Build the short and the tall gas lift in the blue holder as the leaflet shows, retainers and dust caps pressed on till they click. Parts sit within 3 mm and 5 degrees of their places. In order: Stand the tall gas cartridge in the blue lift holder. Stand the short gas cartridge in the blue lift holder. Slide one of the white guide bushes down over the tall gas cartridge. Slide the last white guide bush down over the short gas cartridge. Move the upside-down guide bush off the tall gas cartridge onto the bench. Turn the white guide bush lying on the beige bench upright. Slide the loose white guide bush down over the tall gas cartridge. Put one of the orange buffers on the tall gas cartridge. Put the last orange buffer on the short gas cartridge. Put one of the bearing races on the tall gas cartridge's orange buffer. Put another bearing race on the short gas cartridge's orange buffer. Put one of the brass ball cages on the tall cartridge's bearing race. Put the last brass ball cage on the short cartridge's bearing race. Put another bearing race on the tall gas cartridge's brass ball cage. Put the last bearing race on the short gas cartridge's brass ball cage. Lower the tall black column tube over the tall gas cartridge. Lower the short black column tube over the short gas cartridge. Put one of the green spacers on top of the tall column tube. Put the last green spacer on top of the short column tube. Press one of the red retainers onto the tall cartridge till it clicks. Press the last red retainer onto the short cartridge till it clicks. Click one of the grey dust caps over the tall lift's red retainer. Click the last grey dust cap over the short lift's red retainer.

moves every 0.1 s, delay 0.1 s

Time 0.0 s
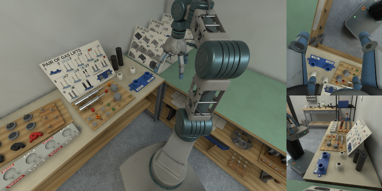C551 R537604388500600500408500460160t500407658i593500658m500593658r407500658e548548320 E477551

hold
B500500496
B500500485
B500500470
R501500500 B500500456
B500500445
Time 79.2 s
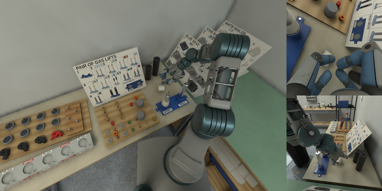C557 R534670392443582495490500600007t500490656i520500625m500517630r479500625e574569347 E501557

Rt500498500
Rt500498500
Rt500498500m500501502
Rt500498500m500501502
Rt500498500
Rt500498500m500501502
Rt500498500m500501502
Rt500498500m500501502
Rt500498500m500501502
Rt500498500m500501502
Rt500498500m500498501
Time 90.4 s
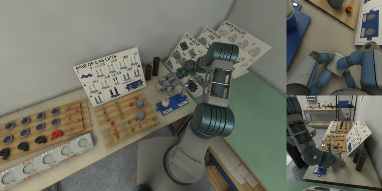C557 R534689392437578494491500600038t500485659i520500625m500543664r479500625e578584355 E501557

R500481500501500491500
R498481499502499486500
R498487498502499483500
R498490498502499481500
R499491498502499480500
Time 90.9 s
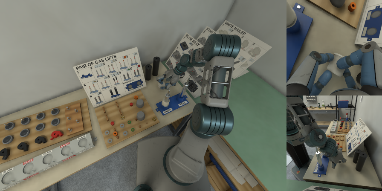C557 R534682392458591497490499599038t500485658i520500625m500543664r479500625e567569348 E501557

R498493498502499480500
R498494498502499481500
R498495498502499481500
R498496498502499480500
R498498498502499480500
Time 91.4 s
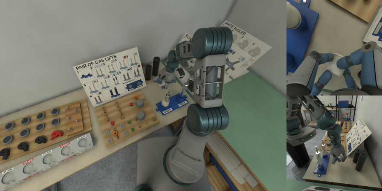C557 R534679391491600501488498599038t500485658i520500625m500543664r479500625e551561343 E501557

R498499498502499480500
R498501498502499480500
R498502498502499480500e465507502
R498503498502499480500
R498504498502499480500
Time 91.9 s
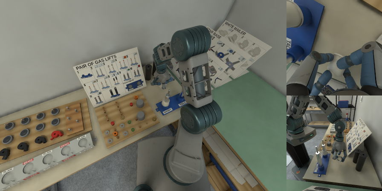C557 R535679390522597504486499599038t500485658i520500625m500543664r479500625e537562342 E501557

R497505498503499480500
R497506498503499480500
R499507498502499480500
R499507498502499481500
R499505498502499484500
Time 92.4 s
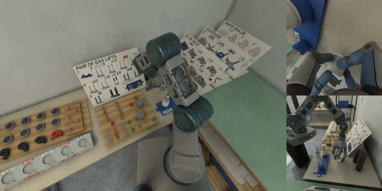C557 R535682389557582509484500599038t500485658i520500625m500543664r479500625e513573345 E501557

R499503498502499488500
R500502499
R500501500500500498500
R500501500
hold
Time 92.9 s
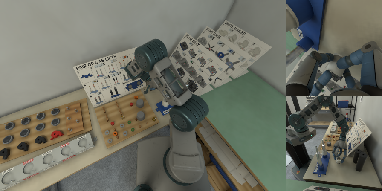C557 R535682389565575511483500599038t500485658i520500625m500543664r479500625e506577346 E501557

hold
R500507499500500499500
R500513498
R500514499
R501510499
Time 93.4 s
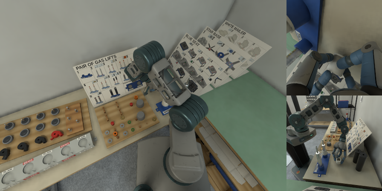C557 R535686388566575511484501599038t500485658i520500625m500543664r479500625e505580347 E501557

R501505499
hold
R500500500
hold
hold
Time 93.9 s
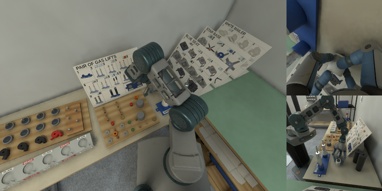C557 R535688388566575511483500599038t500485658i520500625m500543664r479500625e504581348 E501557

Rt500496499m500505500
Rm500503499
hold
Rt500496499m500503499
Rt500496499
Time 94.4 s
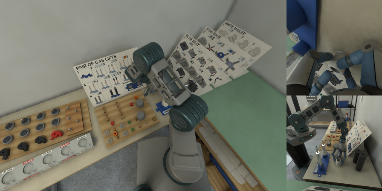C557 R535688388566575511483500599046t500481657i520500625m500546664r479500625e504581348 E501557

Rm500503499
Rt500495500m500503499
Rt500494500
Rt500494501m500503499
Rt500494501
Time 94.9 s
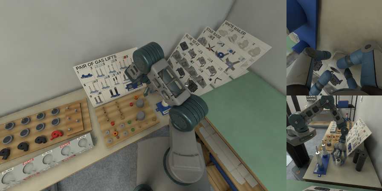C557 R535688388566575511483500599058t500473657i520500625m500550662r479500625e504581348 E501557

Rm500503499
hold
Rm500503499
R499494500500500501500
R496484500500500503500m500503499
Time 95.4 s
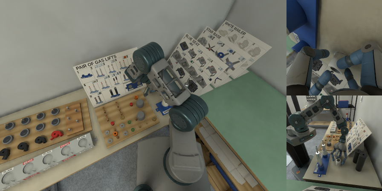C557 R535687388565575511483500599065t500469658i520500625m500554661r479500625e505581348 E501557

R497477500499500506500
R499476501498500512500m500502499
R502479502497500516500m500502499
R504483503497500517500m500502499
R504488504497500517500m500502499
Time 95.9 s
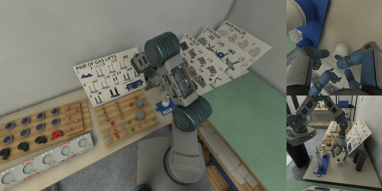C557 R533677389550586509483500599068t500469658i520500625m500556660r479500625e515569343 E501557

R504491504497500518500m500502499
R504492504497501518500m500502499
R504492504497501518500m500502499
R503493505497500518500m500502499
R504493505497500518500
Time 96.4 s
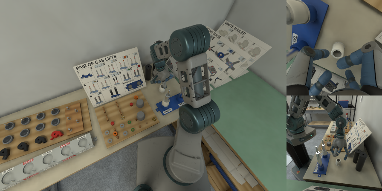C557 R535673391522598504483500599071t500469658i520500625m500559659r479500625e535560340 E501557

R504493504497500516500
R503495503498500512500m500500499
R501497502499500507500
hold
hold
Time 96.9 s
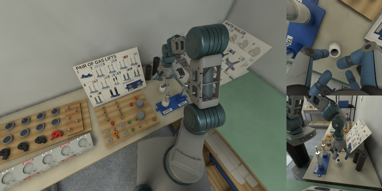C557 R535670392501600500483500599071t500469658i520500625m500560658r479500625e547558339 E501557

R500501500500500501500
hold
hold
hold
Rt500491503i507500511m500505501r493500511
Rt500472505i528500529m500516502r472500529
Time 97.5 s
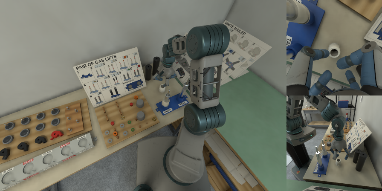C557 R535670392500600500483500599074t500468658i521500626m500560658r478500627e548558339 E501557

Rt500455503i556500533m500522502r444500533
Rt500448497i565500522m500528499r436500522
Rm500521498r452500507
Rt500481496
Rt500494498i510500498r490500498
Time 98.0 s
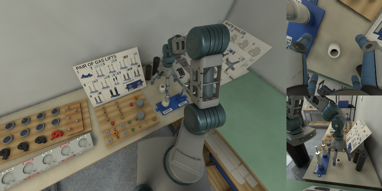C557 R535670392500600500483500599160t500408658i590500659m500592658r410500659e548558339 E501557

hold
Rt500506499i495500499m500494500r505500499
R500499500t500512500i488500500m500488500r512500500
R500498500500499500500t500512500m500488500
Rt500512500i489500500m500489500r511500500
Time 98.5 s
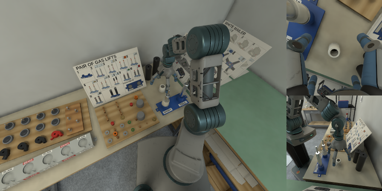C557 R535670392500600500483500598147t500418658i583500658m500583658r417500658e548558339 E501557

R500499500500499500500t500511500i489500500m500489500r511500500
R500499500500498500500t500511500i489500500m500489500r511500500
R500498500t500511500i489500500m500489500r510500500
R500498500500499500500t500511500i489500500m500489500r510500500
R500498500499498500500t500511500i489500500m500489500r510500500
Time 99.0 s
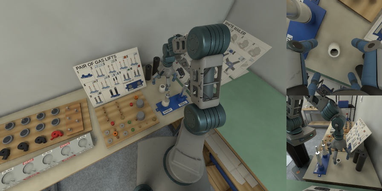C557 R535669392500600500481500598118t500433658i570500658m500570658r430500658e548558338 E501557

Rt500511500i489500500m500489500r510500500
R500499500500498500500t500511500i489500500m500489500r511500500
R500498500500498500500t500512500i489500500m500489500r511500500
R501498500500498500500t500512500i488500500m500488500r511500500
R501498500500498500500t500512500i488500500m500488500r512500500
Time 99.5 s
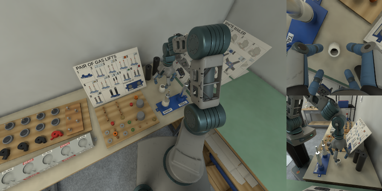C557 R535669392500600500477500597084t500451658i554500658m500554658r445500658e548558338 E501557

R500498500500498500500t500506499i487500499m500487499r513500499
R500498500500498500500t500505499i494500499m500494499r512500499
R500499500500497500500t500503500i494500500m500494500r506500500
R500499500t500501500i498500500m500499500r501500500
R500498500500498500500t500503500i493500499m500493499r505500499
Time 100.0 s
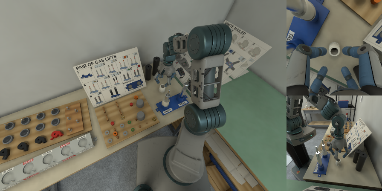C557 R535668392500600500473500596061t500461657i541500658m500541657r460500658e549557338 E501557

R500498500500498500500t500501500i499500500m500499500r501500500
R500498499500498500500t500503500i495500499m500495499r506500499
Rt500499500i501500500m500501500r500500501
R500499500500498500500r499500500
R500499500
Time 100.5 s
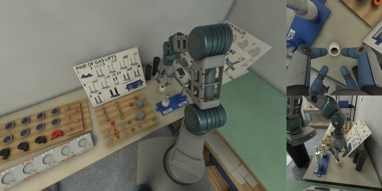C557 R535667392500600500469500595057t500462657i537500657m500538657r463500657e549557337 E501557

R500498500500499500500r499500500
R500498500500499500500
hold
R500499500500499500500
hold
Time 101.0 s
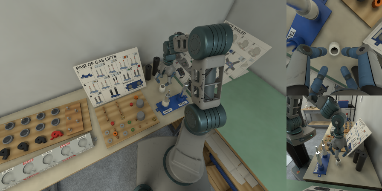C557 R535666392500600500468500595058t500461657i538500657m500538657r461500657e549557337 E501557

R500499500500499500500
hold
hold
R500515500
R500531500
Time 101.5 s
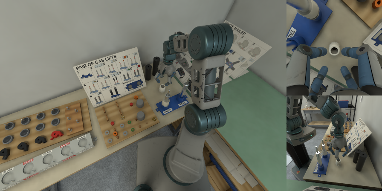C557 R535668392500600500467500594058t500461657i538500657m500539657r461500657e549558338 E501557

R500540500e498519519
R500539500
R501532500
R500523500
R500512500
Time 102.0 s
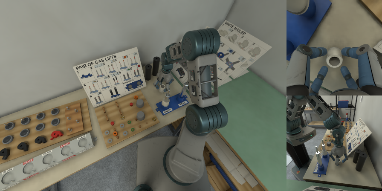C557 R535685392500600499467501594058t500461657i538500657m500539657r461500657e547565346 E501557

hold
R500500500
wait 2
Rt500504500i496500500m500496500r505500500
hold
Rt500504500r505500500
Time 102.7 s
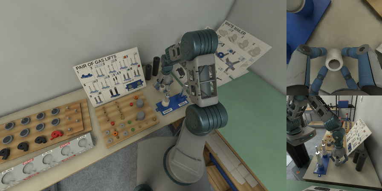C557 R535687392500600500467500594055t500463657i537500657m500537657r463500657e547567347 E501557

Rt500504500i496500500m500496500r505500500
Rt500504500i496500500m500496500r505500500
Rt500504500i496500500r505500500
Rt500504500i496500500m500496500r505500500
Rt500504500i496500500m500496500r505500500
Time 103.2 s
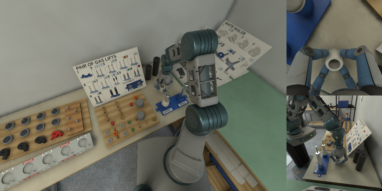C557 R535687392500600500467500594044t500469657i532500657m500532657r470500657e547567347 E501557

Rt500499500i501500500r500500499
Rt500501499i498500499m500499499r503500498
Rt500505498i493500497m500494498r508500497
Rt500506498i491500497r509500497
Rm500494498
Rm500494498
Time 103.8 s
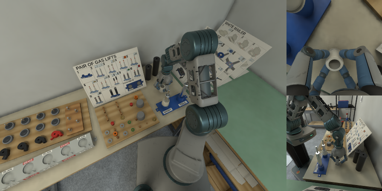C557 R535687392500600500467500594040t500471657i530500657m500530657r472500657e547567347 E501557

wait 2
R500486500
R500471500
R501459499
R502453499
R503449498
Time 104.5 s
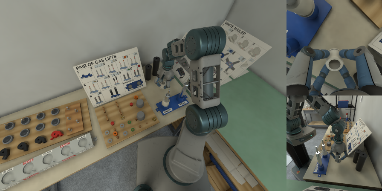C557 R535674392500600500467500594040t500471657i530500657m500530657r472500657e548561342 E501557

R503448497
R505449496
R507449496
R510449494
R512450491
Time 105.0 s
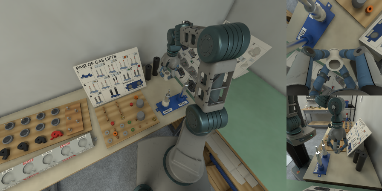C557 R538647390500600501467499594040t500471657i530500657m500530657r472500657e553552328 E501557

R517453487
R523457484
R530465479499500500500
R535473475
R538481472
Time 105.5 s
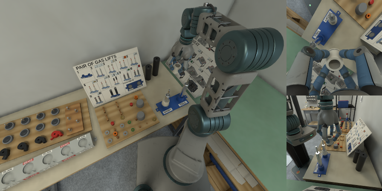C557 R552623380500600500466500594040t500471657i530500657m500530657r472500657e561546309 E501557

R539488472e519497471
R531499477e516498479
R522508484
R510508493
R503503498
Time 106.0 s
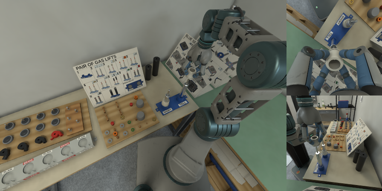C557 R566623370500600500466500594040t500471657i530500657m500530657r472500657e567545300 E501557

hold
R500500500
hold
R499507500
R499520500501500499500
R499530500
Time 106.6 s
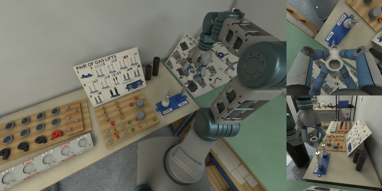C557 R566627370500600500466500594040t500471657i530500657m500530657r472500657e567545300 E501557

R500533499
R500529499
R500522499
R500517500501500500500
R500518500
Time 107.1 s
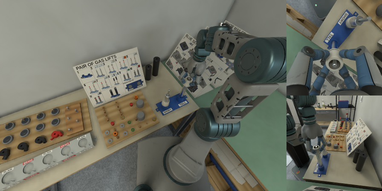C557 R566640370501600500466500594040t500471657i530500657m500530657r472500657e567546303 E501557

R500520499501500502500
R501521499502500504500i493499498m500493498r507499498
R502519499504500508500
R503514499506500513500
R503510499508500516500
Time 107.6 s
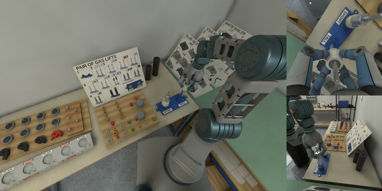C557 R566651370490599506467491594040t500471657i531500657m500530657r472500657e571547306 E501557

R503510498509500517500
R502510499509499517500
R502510499508499517500i491499497m501492496r506499498
R502511499508500517500
R502512499508500516500
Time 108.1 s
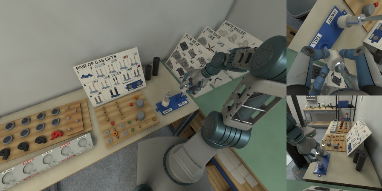C557 R566656370462590519472469591041t500471657i532500658m500531657r472500657e583549307 E501557

R501516499507500513500
R500523500
R499528500
R499530500
R499529500
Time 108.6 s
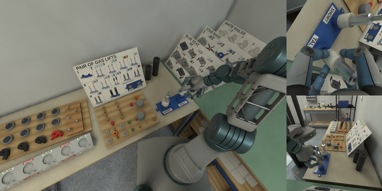C557 R567666369452585524476461589042t500471656i532500658m500532658r472500657e590553313 E501557

R498526500
R498518501
R498509501
Rt500503499m501490496
Rm501490496
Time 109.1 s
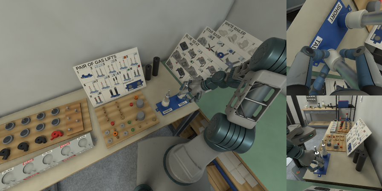C557 R567675369452585524476461589042t500471657i532500658m500532657r472500657e593558321 E501557

Rm501490497
R500500500500500500500t500504500m501490497
Rm501490497
Rm501490496
Rm501491496
Rt500503499i491501497m501492497r505500499
Rt500501500i496500499m500497499r502500500
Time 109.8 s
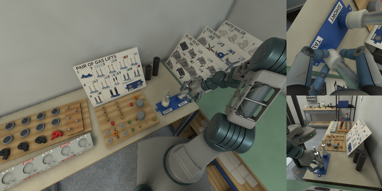C557 R567675369453585524476461589042t500470657i532500658m500531657r471500657e593558320 E501557

Rt500499500i501500500m500501500r499500500
Rt500497500i503500500m500503500r497500500
Rt500495500i505500500m500505500r495500500
Rt500491500i508500499m500508500r490500500
R500500500i505500499
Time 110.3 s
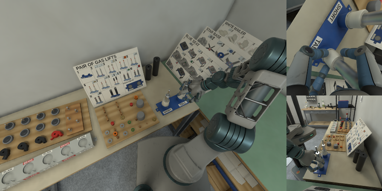C557 R567675369452585524476461589050t500466657i536500658m500535658r468500658e593558321 E501557

Rt500496500m500503500r494500500
Rr498500500
hold
hold
R499485500500500501500t500510500i491500500m500490500r510500500
R498470500t500502499i497500499m500496499r504500499
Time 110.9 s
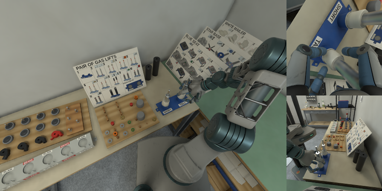C557 R566673369452584524477461589057t500462658i538500657m500538658r462500658e593557319 E501557

R499460500t500505499i491500498m500491498r509500498
R499457500499499499500t500505500i495500500m500494500r505500500
R499459501496499493500t500503501i497500501m500496501
R498464502493499487500t500504501i498500501m500497501r503500501
R496467503492500484500t500501500i501500500m500499500r501500500
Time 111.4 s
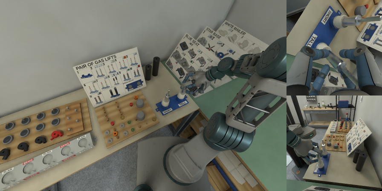C557 R566652370460589520473468591042t500469658i531500657m500530658r470500657e582548305 E501557

R496469502491500483500t500505498i494500498m500494497r505500498
R497469502491500483500t500502500i497500500m500499500r501500500
R497469502491500482500t500503499i496500499m500495499r504500499
R497469502491500482500t500504499i495500498m500494498r506500498
R495468502491499483500t500500501i500500501m500501501r499500501
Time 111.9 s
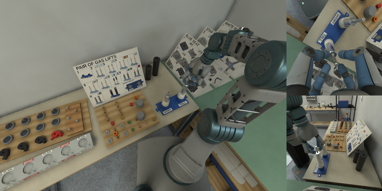C557 R566636370490599506467491594032t500474656i527500656m500524656r475500656e570545299 E501557

R489463502494496489500t500498501
R480460502497492494500
R466474502499489497500
R452493502499487499500r499500500
R447510502499486500500m500501500
